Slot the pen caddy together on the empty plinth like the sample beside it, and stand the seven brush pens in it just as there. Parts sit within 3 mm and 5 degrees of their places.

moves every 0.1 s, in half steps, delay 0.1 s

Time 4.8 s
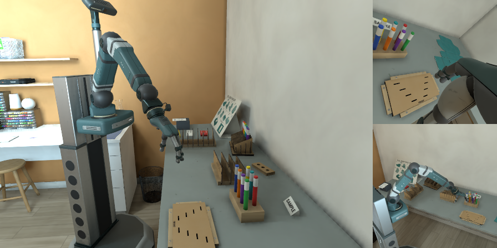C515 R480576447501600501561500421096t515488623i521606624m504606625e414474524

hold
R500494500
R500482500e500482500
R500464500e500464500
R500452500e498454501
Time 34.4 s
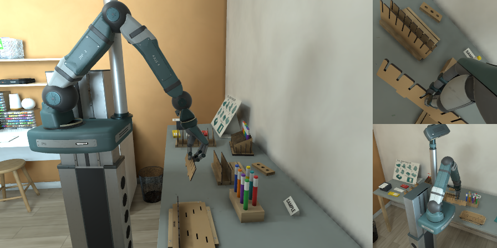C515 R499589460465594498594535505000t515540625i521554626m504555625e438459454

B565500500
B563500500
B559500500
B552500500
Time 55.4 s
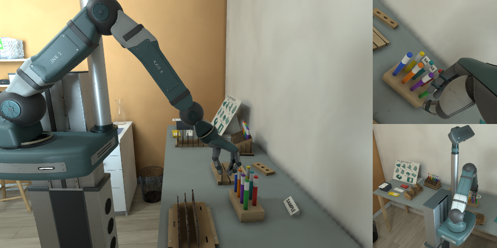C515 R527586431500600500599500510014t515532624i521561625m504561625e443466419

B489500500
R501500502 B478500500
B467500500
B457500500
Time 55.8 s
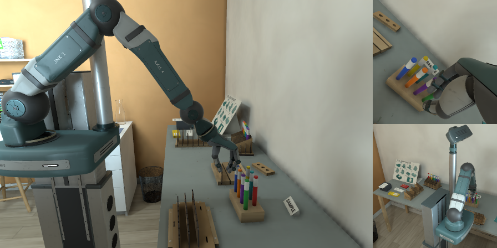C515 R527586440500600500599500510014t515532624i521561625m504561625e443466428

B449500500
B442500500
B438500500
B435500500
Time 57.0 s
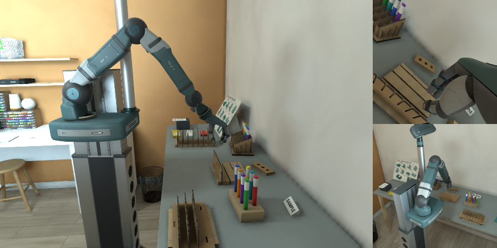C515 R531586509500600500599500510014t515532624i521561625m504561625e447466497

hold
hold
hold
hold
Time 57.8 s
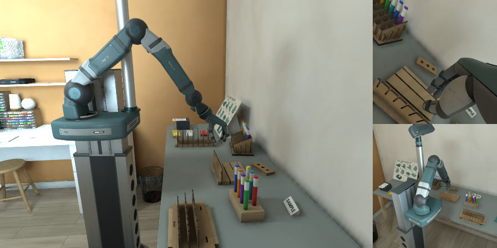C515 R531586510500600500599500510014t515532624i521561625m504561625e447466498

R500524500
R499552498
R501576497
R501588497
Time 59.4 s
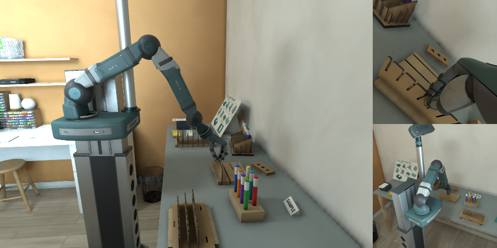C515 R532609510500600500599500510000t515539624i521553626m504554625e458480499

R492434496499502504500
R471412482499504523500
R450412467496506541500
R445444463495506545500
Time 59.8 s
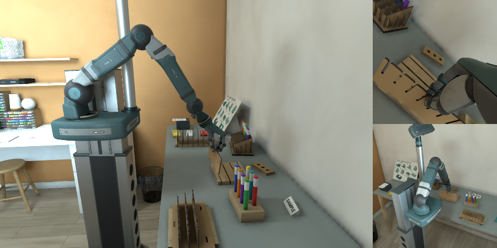C515 R525592506484599499598516507000t515538624i521553626m504554625e449468497

R450478467496504541500
R471496480498502526500
R489498491
hold
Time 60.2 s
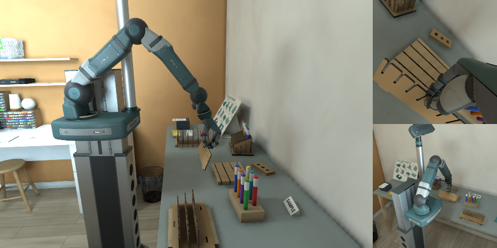C515 R517589502466594498594534505000t514538624i521552626m504554625e448466495

hold
B501500500
B506500500
R500500500 B517500500
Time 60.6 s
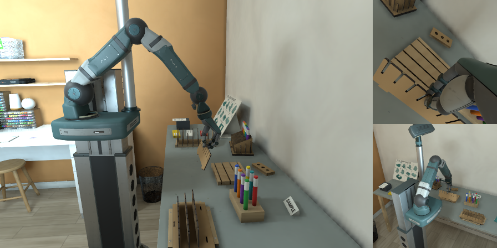C515 R517589501466594498594535505000t514538624i521552626m504554625e448466494

B530500500
B541500500
B550500499
B556500499
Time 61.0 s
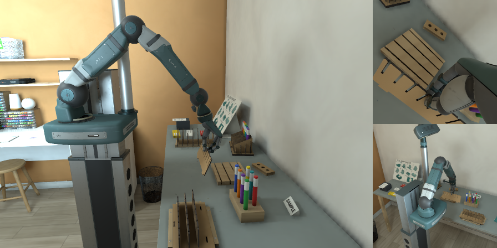C515 R516589484466594498594535505000t514538624i521552626m504554625e447466477

B561500500
B563500500
B563500499
B560500499
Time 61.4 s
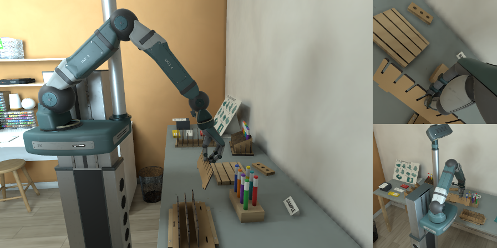C515 R515589456466594498594535505000t514538624i521552626m504554625e445466449

B554500500
B547500500
B537500500
B526500500
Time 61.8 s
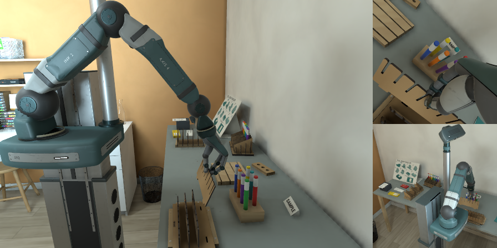C515 R514589435466594498594535505000t514538624i521552626m504554625e444466428

Rt502509497i499494498m500496498 B514500500
hold
hold
hold
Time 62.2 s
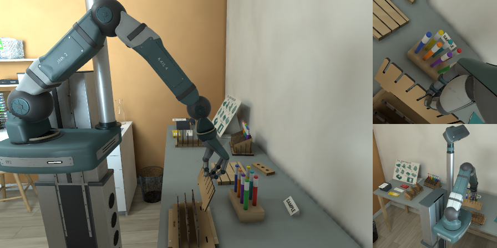C515 R513589432466594498594535505000t515538624i521553626m504553625e444466425

hold
hold
B505500500
B517500500
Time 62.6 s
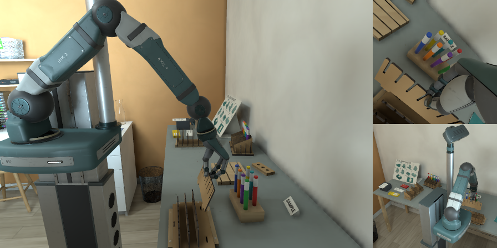C515 R513589431466594498594535505000t515538624i521553626m504553625e444466424

B531500500
B539500500
B537500499
B524500500
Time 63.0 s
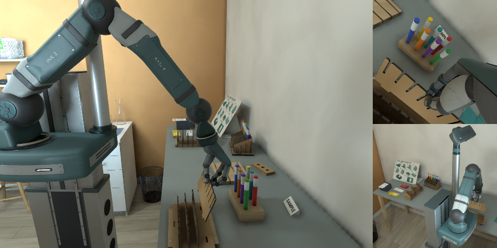C515 R512589415466594498594534505000t515538624i521553626m504553625e443466409

hold
hold
hold
hold
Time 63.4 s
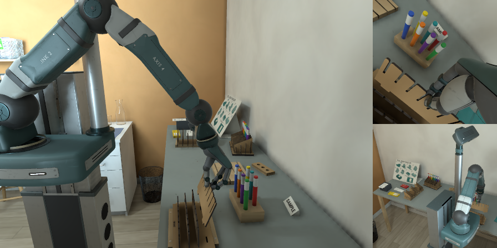C515 R512589415466594498594535505000t515538624i521553626m504553625e443466408

hold
hold
hold
hold
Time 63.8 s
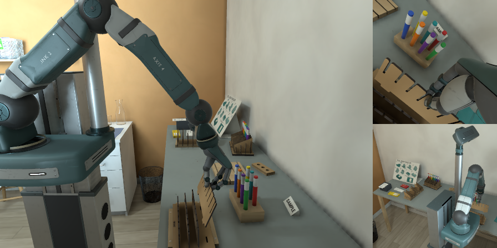C515 R512589414466594498594535505000t515538624i521553626m504553625e443466407

hold
R501508523502500493500
R502524541503500489500
R501556531
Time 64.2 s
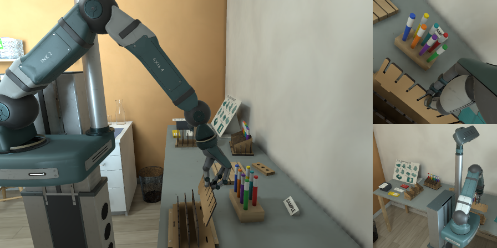C515 R513592419470595499595530505000t515538624i521553626m504553625e443467409

R500584513501500497500
R499578503t501509497
R499552503
R499524503
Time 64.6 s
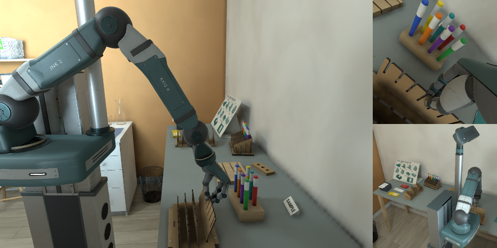C515 R513607420470596500595530505000t515538624i521553626m504553625e450476411

hold
hold
hold
R500502500
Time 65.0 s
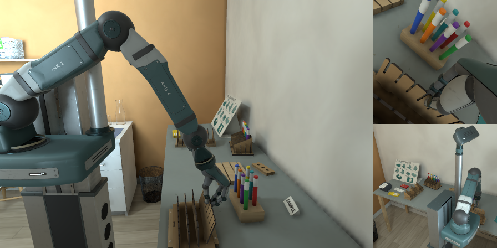C515 R513608420471596500595529505000t515538624i521553626m504553625e451477411

R504504499
R506504498499500498500
R508504500
R509504501
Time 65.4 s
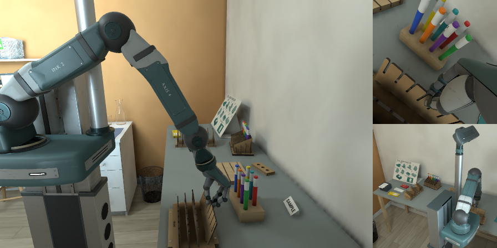C515 R514609420471596500596529505000t515538624i521553626m504553625e452478411

R509504501
hold
hold
hold
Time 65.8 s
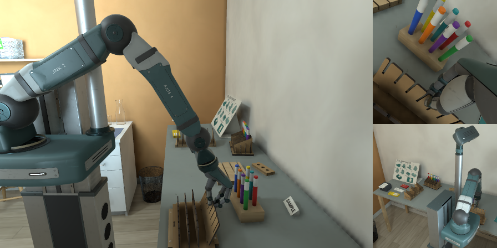C515 R515610420471596500596529506000t514538624i521553626m504553625e452479411

R487496500502500485500
R474494498501500470500
R470494497503498468500
R474496498502498472500
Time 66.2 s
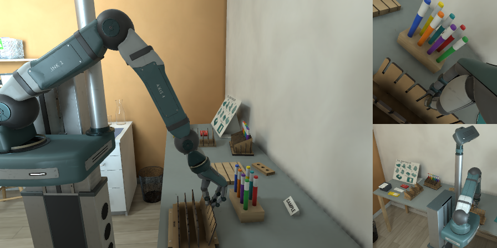C515 R512609420488599501599512506000t514538624i521553626m504553625e450475411

R481500500502498479500
R484502501501500483500
R485502500500500487500t500508498m500496498
R489502499501500491500
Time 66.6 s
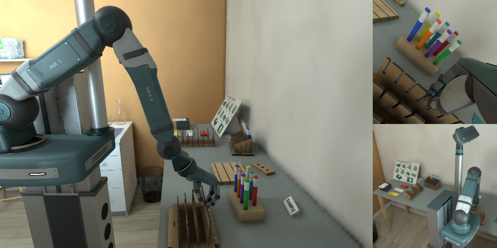C515 R509609420502600501600498507000t514538624i521553626m504553625e449474411

R491504499500500494500
R494504500
R496502501499500498500
hold
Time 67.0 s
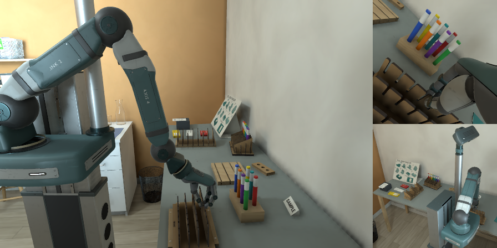C515 R507610420505600502600495507000t514538624i521553626m504553625e450475411

hold
R500498500t500507498i500495499m500497499
Rt500502499i500498499m500499499
R499498498t500499500i500501500m500501500
Rt500497500i500503499m500503500
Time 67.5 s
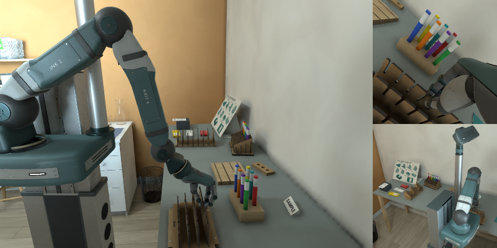C515 R507609420505600502600495507001t514537625i521552626m504553624e449474411

R500498500t500496499i500507500m500506500
Rt500495500i500511499m500507501
Rt501497500i500508500
R500500500t501499500i500504500
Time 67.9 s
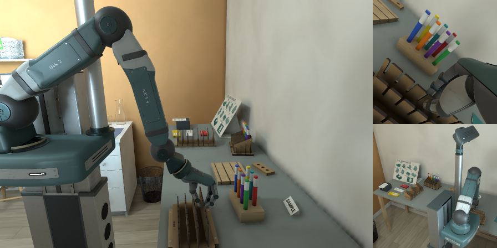C515 R507609420505600502600495507012t514532624i521560625m504559625e449474411

hold
hold
R500494500m501501500
R498468501
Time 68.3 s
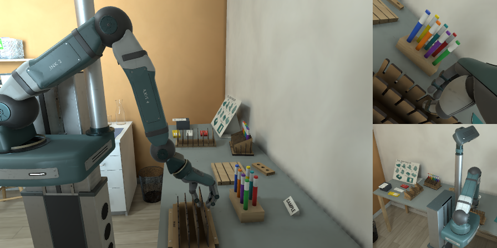C515 R508609420505600502600495507014t515532624i521562626m504561625e449474411

R497444497495496504500m500501500
R486446488480476517500
R475464479464454532500
R470482470459440542500
